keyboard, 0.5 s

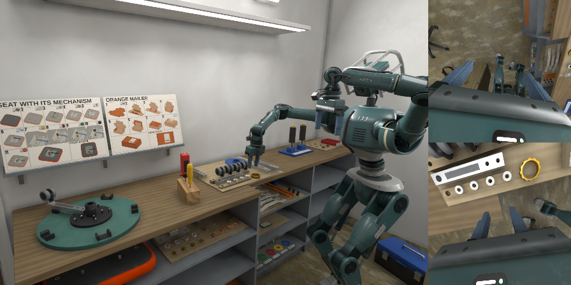R 225 497 1411, -8 99 11, 81 -1 59, 43. L 453 206 1024, 0 100 0, -24 0 97, 110. Base. Camera 1408, 0 25 97, 100 -1 0

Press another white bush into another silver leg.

B -49 -21 0.0
